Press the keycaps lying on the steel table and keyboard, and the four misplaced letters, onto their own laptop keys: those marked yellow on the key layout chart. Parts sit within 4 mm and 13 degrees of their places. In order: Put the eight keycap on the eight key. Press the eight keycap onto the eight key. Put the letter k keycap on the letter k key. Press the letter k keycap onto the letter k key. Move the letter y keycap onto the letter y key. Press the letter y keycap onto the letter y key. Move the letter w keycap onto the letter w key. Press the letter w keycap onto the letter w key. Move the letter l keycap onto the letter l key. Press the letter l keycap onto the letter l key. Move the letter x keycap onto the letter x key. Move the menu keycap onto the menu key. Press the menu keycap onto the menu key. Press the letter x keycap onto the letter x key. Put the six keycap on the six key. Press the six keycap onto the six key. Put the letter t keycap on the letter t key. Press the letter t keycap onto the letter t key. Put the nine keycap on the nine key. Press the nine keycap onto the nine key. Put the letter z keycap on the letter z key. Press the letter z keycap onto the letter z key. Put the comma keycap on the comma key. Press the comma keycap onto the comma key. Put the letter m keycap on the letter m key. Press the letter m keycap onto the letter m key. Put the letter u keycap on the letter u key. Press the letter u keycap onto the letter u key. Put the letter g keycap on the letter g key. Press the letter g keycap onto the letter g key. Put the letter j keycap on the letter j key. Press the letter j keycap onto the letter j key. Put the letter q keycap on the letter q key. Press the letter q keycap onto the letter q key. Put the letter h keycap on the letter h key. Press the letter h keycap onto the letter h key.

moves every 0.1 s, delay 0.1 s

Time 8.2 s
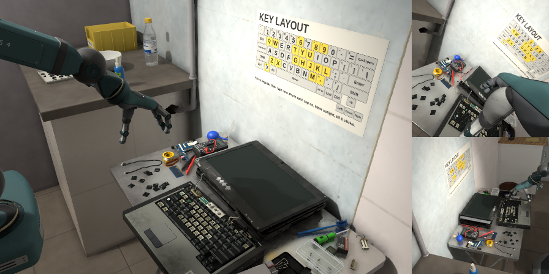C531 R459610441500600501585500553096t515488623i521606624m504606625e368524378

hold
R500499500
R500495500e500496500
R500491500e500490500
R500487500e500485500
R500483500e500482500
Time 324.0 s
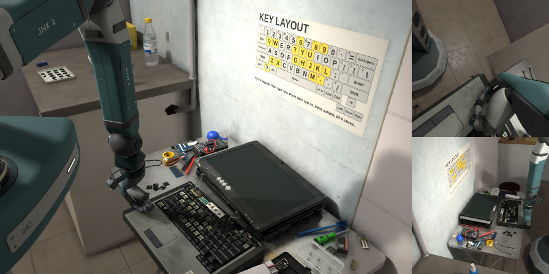C531 R459664425552582476441554559007t517529606i518559609m507544569e447517411

Rt500495500i499510499m500500502
Rt500498500i499510499m500500504
Ri499509499
Rt500501500i499508501m499500503
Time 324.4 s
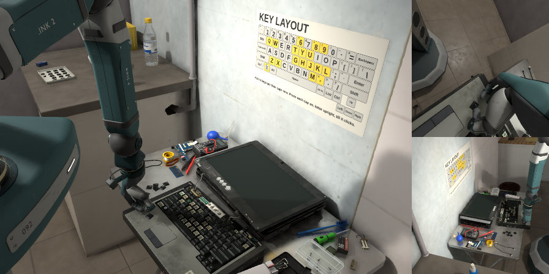C531 R458664425552582476441554559016t517524607i518565607m507544571e447517411

hold
R501500499m500500501
R501495499i499506502m500500501
R502490500
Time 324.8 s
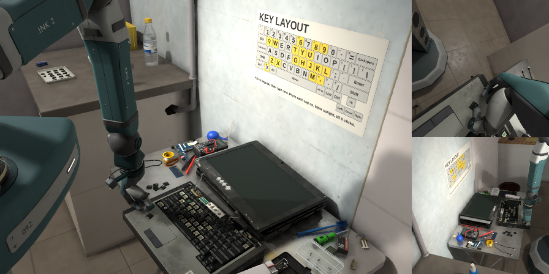C531 R458663425552582476441554559017t517525607i517570607m506544573e447516411

R502492500i500499500
Ri501496500
hold
hold
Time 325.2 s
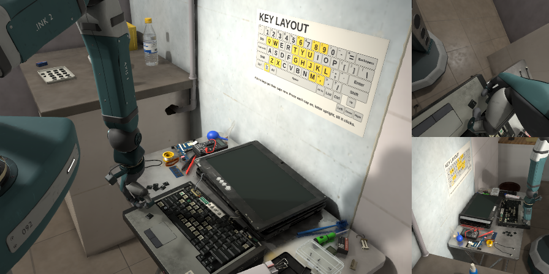C531 R459661425552582476441554559018t517525607i517572608m506544574e447514410

R501499498504512501500
R503499498509525502500t500501499i500498499m500500499
R504499498511529503500t500501500m500500501
R504499497511529504500t500500499i500497499m500500499
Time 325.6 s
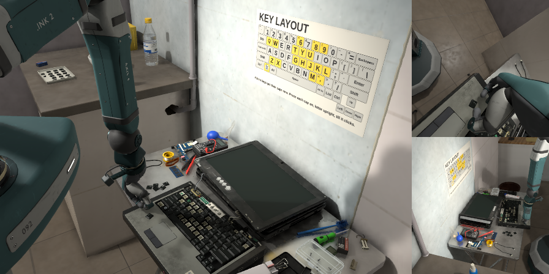C531 R459660424545585472452549573017t517525606i517570608m506544574e448514410

R504499497512528504500t500499500i499500500m500500501
R504499497512528505500t500501500i500498500m500500499
R503499497512528506500t500500501i500500501m500500501
R503500497513527506500t500502500i500498500m500500499
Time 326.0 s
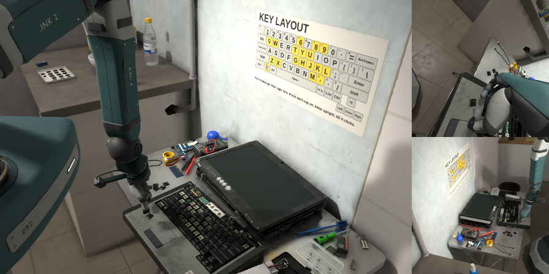C531 R460660423527592472487533594016t517525606i517568607m506544574e452514409

R504500497513527507500t500501500i500501500m500500501
R504500497513527508500
R504499496514526508500i500501500
R503499496515525508500t500499500
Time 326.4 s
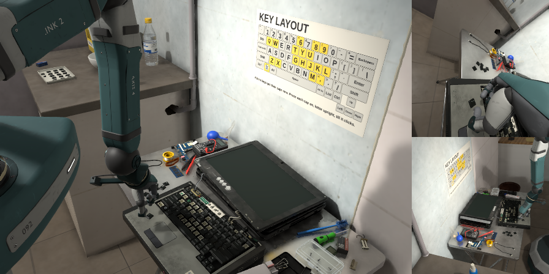C531 R461660423507598483525515596014t517527606i517568608m506543574e456516408

R503500496515525509500
R504500497514523509500
R502501498509514506500
hold
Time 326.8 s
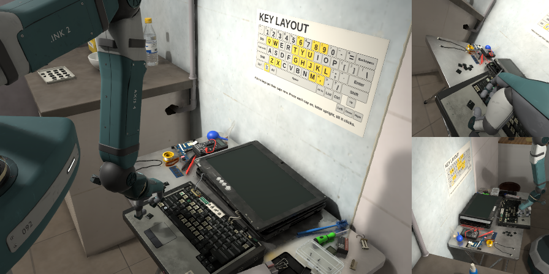C531 R461660422491599506558500582015t517526606i517568608m506543575e460521407

hold
hold
hold
R499507503
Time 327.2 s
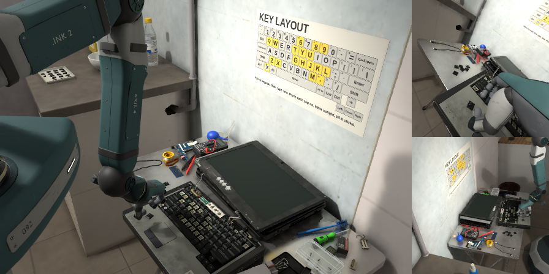C531 R461660422490599509561499579015t517526606i517568608m506543575e460522407

R498514505500499500500
R498515504
R498513503500499500500
R499510501
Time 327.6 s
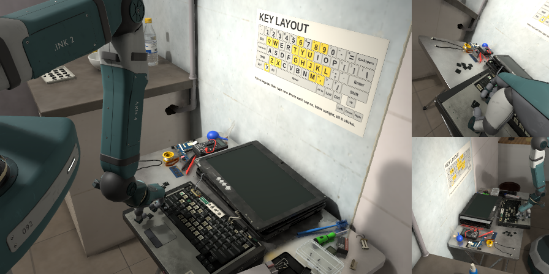C531 R461666424489599509560499580015t517526606i517568608m506543575e460527409

R500507500
R500504500
hold
hold
Rt501505500i501495500
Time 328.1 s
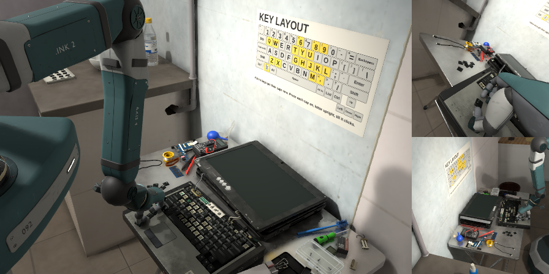C531 R461668424489599509560499580015t517526606i517568608m506543575e459530409

hold
Ri500495500
Ri500495500
Ri500495500
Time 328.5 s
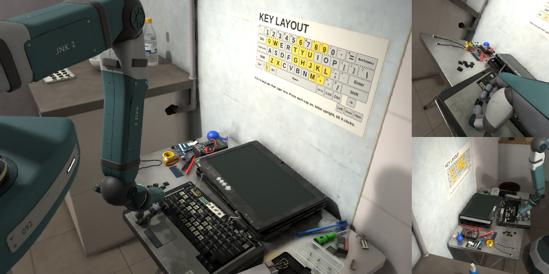C531 R461668424489599509560499580008t518530606i518563608m506543575e459530409

Rt499497501
Ri500495500
Rt499500500i500499500m500500499
Rt500502500i500499499m500500497
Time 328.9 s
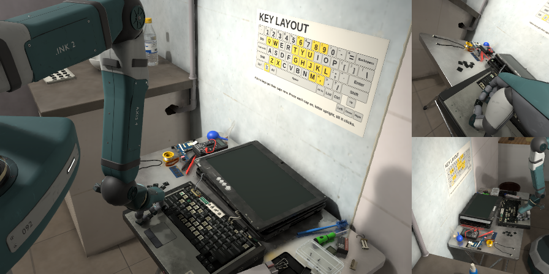C531 R461668424489599509560499580007t517529606i518559608m506543575e459530409

Rt500503499
R500499500i500498499m500500497
R500496500m500500497
R500489500
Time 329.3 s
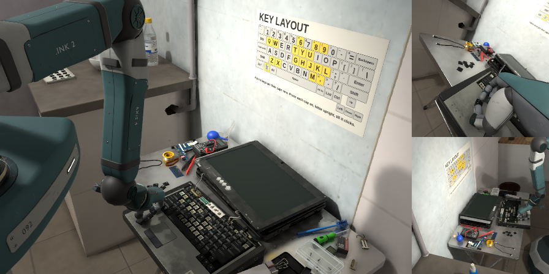C531 R461668424489599509560499580006t518531606i518560608m506544571e459530409

R500480499
R500481499
R500491500
hold
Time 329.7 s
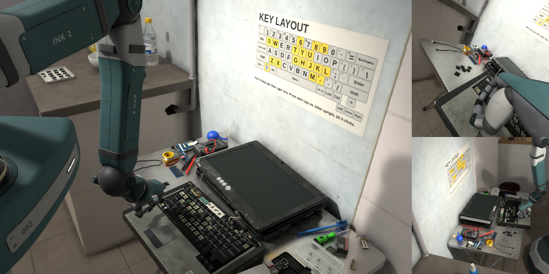C531 R461661424489599509560499580006t518531606i518560608m506544569e459523408

hold
R517499491500504499500
R535499482499509498500
R542500478499510498500
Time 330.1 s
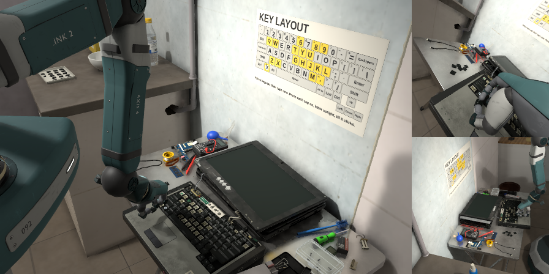C531 R466661422491599509563499577006t518531606i518560608m506544569e461523407

R543500477498510498500
R542500477498510498500
R543502478498510498500
R542507478498509498500
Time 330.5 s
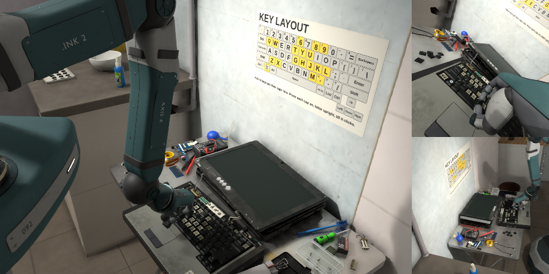C531 R484661412495600508574499567006t518531606i518560608m506544569e475522398

R538512479498508499500
R524508487499505499500
R509503494
hold
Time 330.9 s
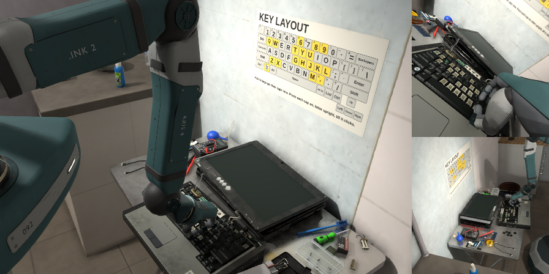C531 R496665406497600506581499559006t518531606i518560608m506544569e484525389

hold
hold
hold
hold
R500503499501502500500
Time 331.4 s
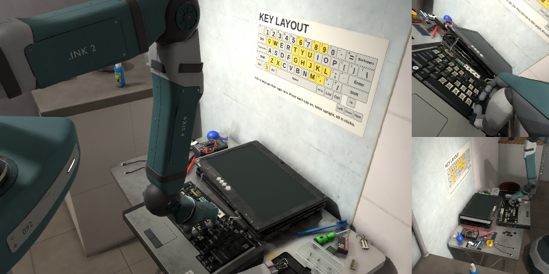C531 R497665405497600506581499559006t518531606i518560608m506544569e485525389

R500506498502503501500
R500506499
R500504499
R500502500
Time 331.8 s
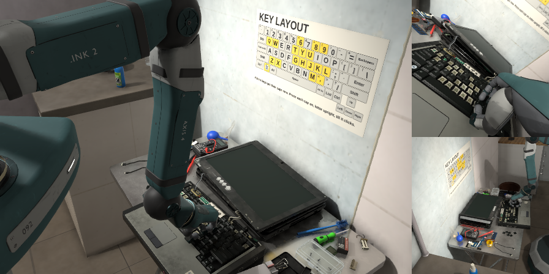C531 R497667405496600508582498557006t518531606i518560608m506544569e485527389

hold
R500500500
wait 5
Rt500501500i500499499m500500499
Rt499500500i500499500m500500499
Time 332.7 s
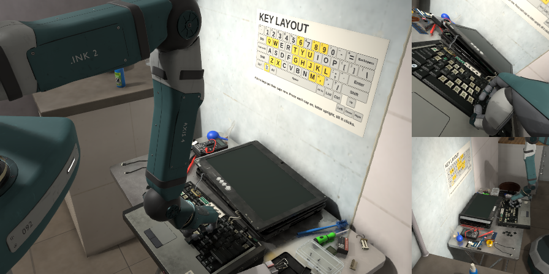C531 R497667405496600508582498557006t518531606i518560608m506544569e486528389

Rt500497500i500502500m500500501
Rt500495500i500505500m500500501
Rt500494501i499508500m500500502
Rt500498500m500500502
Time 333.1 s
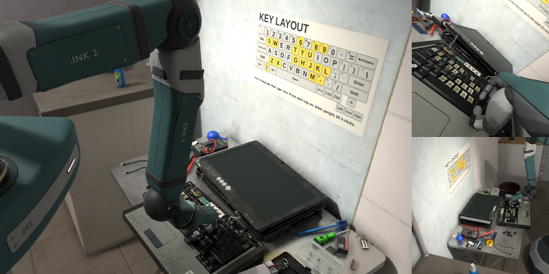C531 R497667405497600508582498557011t517528606i518563608m506543570e486528389

Rm500500503
Rm500500503
hold
Rm500500502
R500499500
R500496500
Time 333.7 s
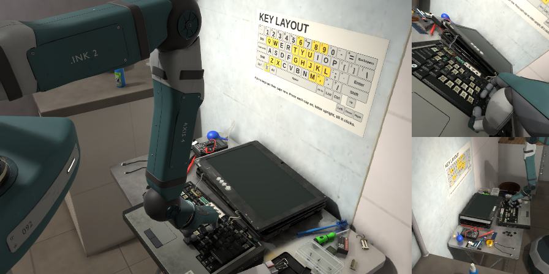C531 R497667405497600508582498557014t517527606i517568608m506543574e486528389

R497494498499500502500
R492496494497501505500
R491498493496501505500
hold
